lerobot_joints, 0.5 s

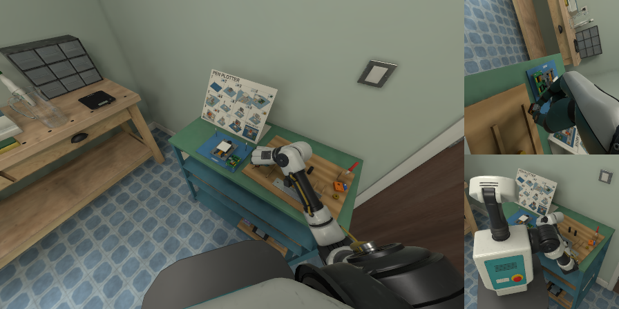R joints 5 25 117 49 -74 -62, 475 -253 74, 44 -11 -89, 37 93 7, 2, tips 14 33 124, 16 57 125, 6 44 68, -10 42 60, -22 40 54. Torso joints 358. Base. Head -15 48. Camera 79 -27 655, 63 -17 -76, -26 -97 0
{"j1.pos": 5.0, "j2.pos": 25.3, "j3.pos": 117.1, "j4.pos": 49.0, "j5.pos": -74.2, "j6.pos": -61.9, "grip.pos": 2, "thumb_x.pos": 14.2, "thumb_y.pos": 33.2, "thumb_z.pos": 123.8, "index_x.pos": 16.0, "index_y.pos": 57.1, "index_z.pos": 125.0, "middle_x.pos": 6.5, "middle_y.pos": 44.0, "middle_z.pos": 67.9, "ring_x.pos": -9.5, "ring_y.pos": 41.7, "ring_z.pos": 60.5, "little_x.pos": -21.5, "little_y.pos": 40.4, "little_z.pos": 54.2, "t1.pos": 357.8, "forward.pos": 0.0, "left.pos": 0.0, "turn_left.pos": 0.0, "pan.pos": -14.9, "tilt.pos": 48.0}

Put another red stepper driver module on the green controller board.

{"j1.pos": 4.9, "j2.pos": 25.6, "j3.pos": 117.0, "j4.pos": 49.3, "j5.pos": -74.0, "j6.pos": -61.9, "grip.pos": 0, "thumb_x.pos": 14.4, "thumb_y.pos": 36.5, "thumb_z.pos": 122.9, "index_x.pos": 15.9, "index_y.pos": 53.4, "index_z.pos": 123.9, "middle_x.pos": 6.4, "middle_y.pos": 44.0, "middle_z.pos": 68.1, "ring_x.pos": -9.6, "ring_y.pos": 41.7, "ring_z.pos": 60.6, "little_x.pos": -21.2, "little_y.pos": 40.6, "little_z.pos": 53.5, "t1.pos": 357.8, "forward.pos": 88.4, "left.pos": 121.5, "turn_left.pos": -11.5, "pan.pos": -14.9, "tilt.pos": 48.0}
